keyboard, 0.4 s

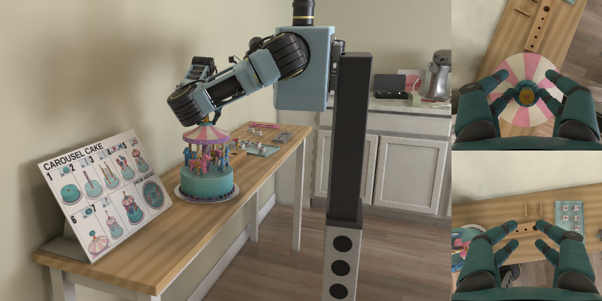R 33 289 1811, -43 87 26, 52 0 86, 27, tips 19 -22 131, 19 21 131, -19 22 131, -19 -22 131. L -72 337 1507, 1 88 47, 100 0 -3, 56, tips 19 36 131, 19 -36 131, -19 -27 133, -19 27 133. Base. Camera 1483, 0 29 96, 100 0 0

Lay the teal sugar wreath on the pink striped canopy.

R> x1 L> z8 thumb 0 5 0 index 0 -5 0 middle 0 -15 2 ring 0 14 1
